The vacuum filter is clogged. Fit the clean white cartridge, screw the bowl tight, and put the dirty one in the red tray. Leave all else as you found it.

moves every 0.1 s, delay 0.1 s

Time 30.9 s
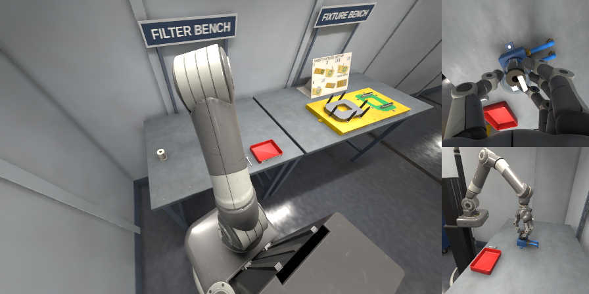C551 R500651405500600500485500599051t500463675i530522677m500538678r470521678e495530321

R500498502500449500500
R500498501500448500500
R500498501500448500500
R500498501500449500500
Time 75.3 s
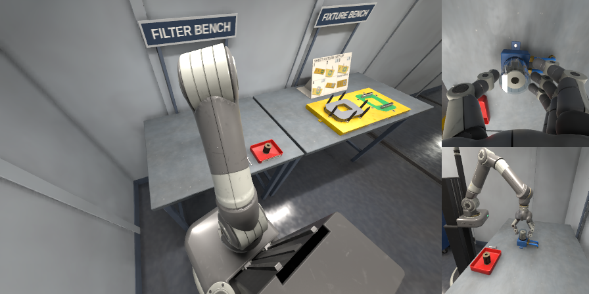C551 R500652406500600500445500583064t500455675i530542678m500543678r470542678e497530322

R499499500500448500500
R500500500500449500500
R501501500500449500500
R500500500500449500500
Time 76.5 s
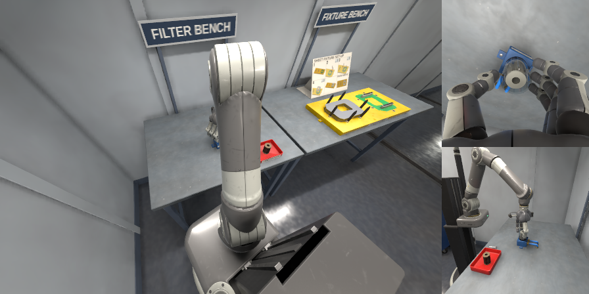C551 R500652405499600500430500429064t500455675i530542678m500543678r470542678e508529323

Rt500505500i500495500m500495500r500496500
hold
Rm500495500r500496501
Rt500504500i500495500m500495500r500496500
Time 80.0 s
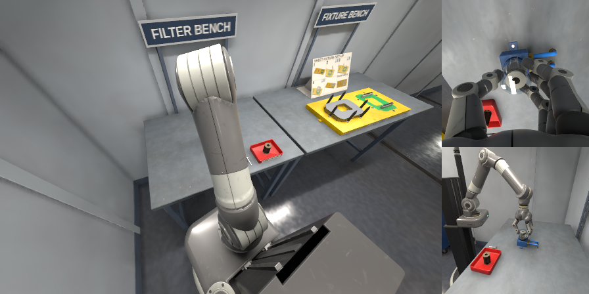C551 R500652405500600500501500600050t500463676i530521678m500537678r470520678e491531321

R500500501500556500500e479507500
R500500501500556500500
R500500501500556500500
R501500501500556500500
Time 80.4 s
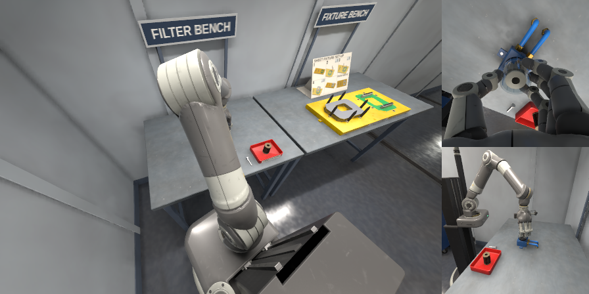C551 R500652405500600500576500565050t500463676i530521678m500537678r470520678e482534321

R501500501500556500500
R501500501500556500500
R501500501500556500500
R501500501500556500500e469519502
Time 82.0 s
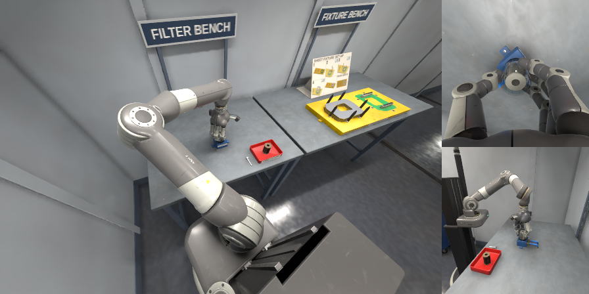C551 R500653405500600500457500410050t500464675i530512676m500538678r470526679e446565325

Rt500529490i500499499m500480496r500475491
hold
Rt500526491m500482496r500478492
Rt500512497m500492498r500489497
Rt500499500i500501500m500501500r500501500
Rt500498500i500502500m500502500r500502500
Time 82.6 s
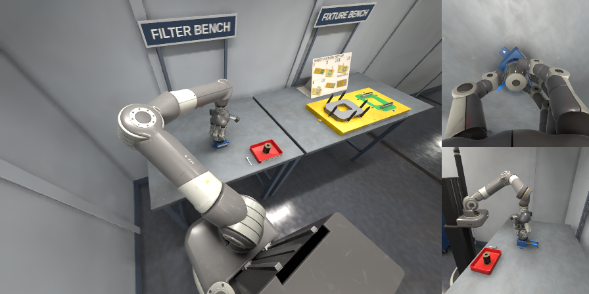C551 R500653405500600500455500411052t500464675i530512676m500539678r470527679e446565325

Rt500497500i500504500m500502500r500502500
Rt500496500i500505500m500503500r500503500
Rt500490500i500520501m500509500r500514499
Rt500483500i500535501m500518499r500525498
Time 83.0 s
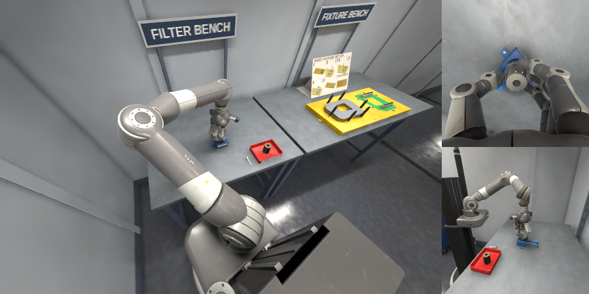C551 R501652405500600500453500412060t500459675i530515676m500543678r470533679e446566325

Rt500476501i500552500m500523500r500532498
R499491499i500540500r500522499
R501478500t500489500i500520500m500508500r500510500
R501465499501499500500i500503501m500499500
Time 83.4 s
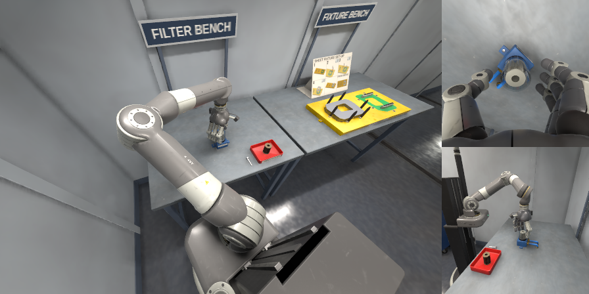C551 R500648406500600500452500412103t500438676i530564677m500565678r470561678e446564323

R500456498503498500500i500497501m500496500
R501457495507495501500
R501464493511492501500i500498500
R501472492513490501500
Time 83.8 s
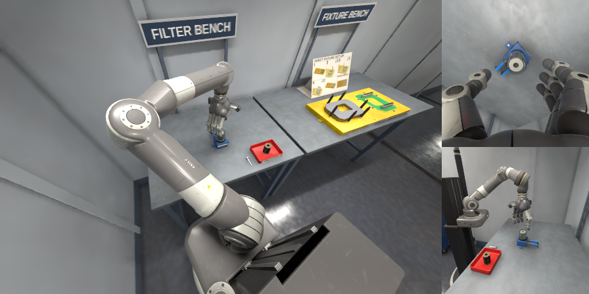C551 R500630404499599511459510409100t500437676i530561678m500561678r470561678e449554313

R501478492514489500500
R501482492514490499500
R501485493513491499500
R501488494511492499500
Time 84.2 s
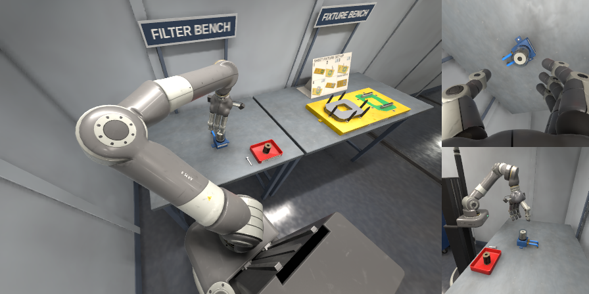C551 R500621401496595531473529408100t500437676i530561678m500561678r470561678e448548298

R501492496508494499500
R500495497505497499500
R500498499
hold
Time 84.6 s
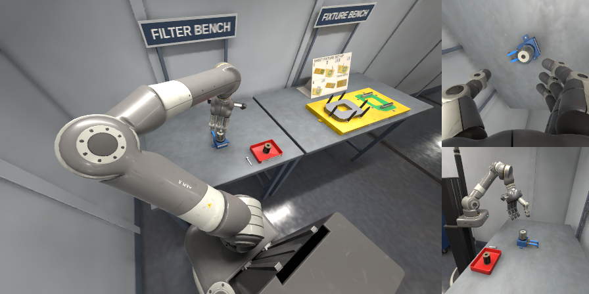C551 R501619400495592539479537410100t500437676i530561678m500561678r470561678e448547292

hold
hold
hold
hold
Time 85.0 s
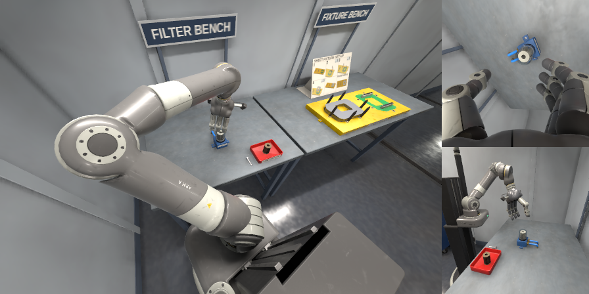C551 R501619400495592539479537410100t500437676i530561678m500561678r470561678e448547292

hold
hold
hold
hold
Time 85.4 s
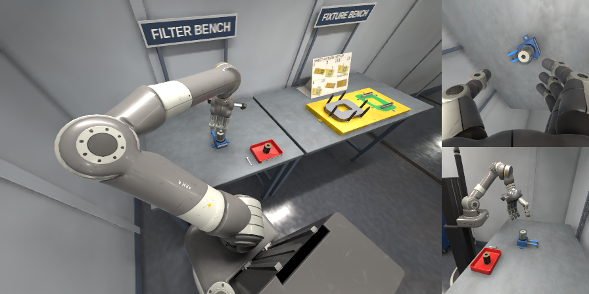C551 R501619400495592539479537410100t500437676i530561678m500561678r470561678e448547292

hold
hold
hold
hold
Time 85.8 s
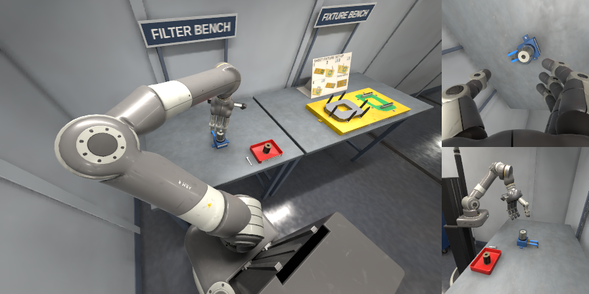C551 R501619400495592539479537410100t500437676i530561678m500561678r470561678e448547292

done
